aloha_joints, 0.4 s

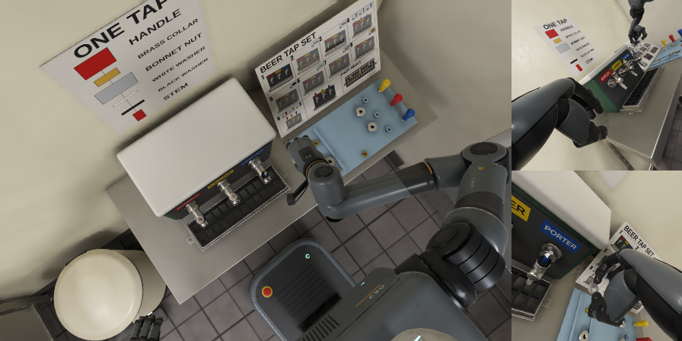R joints 10 60 -56 132 -2 -84 85, 431 -209 1006, 1 -12 -99, 96 -26 4, 6, tips 17 30 107, 25 60 109, 6 45 64, -13 42 57. L joints -40 41 9 92 -49 58 68, 330 371 976, 37 -39 -84, -61 59 -54, 22, tips 17 -27 123, 25 -66 124, 6 -66 125, -14 -66 121. Torso joints 843. Base. Camera 316 44 2107, 15 -13 -98, -65 -76 0
[-0.693, 0.714, 0.157, 1.614, -0.847, 1.014, 1.195, 0.23, 0.017, -0.027, 0.123, 0.025, -0.066, 0.124, 0.006, -0.066, 0.125, -0.014, -0.066, 0.121, 0.169, 1.053, -0.980, 2.306, -0.032, -1.459, 1.481, 0.06, 0.017, 0.030, 0.107, 0.025, 0.060, 0.109, 0.006, 0.045, 0.064, -0.013, 0.042, 0.057, 0.843, 0.000, 0.000, 0.000]

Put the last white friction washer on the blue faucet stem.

[-0.695, 0.715, 0.158, 1.617, -0.847, 1.012, 1.197, 0.23, 0.017, -0.027, 0.123, 0.025, -0.066, 0.124, 0.006, -0.066, 0.125, -0.014, -0.066, 0.121, 0.337, 0.897, -1.064, 2.276, 0.003, -1.518, 1.357, 0.00, 0.018, 0.034, 0.106, 0.025, 0.056, 0.107, 0.006, 0.045, 0.064, -0.013, 0.042, 0.057, 0.842, 0.000, 0.000, 0.000]
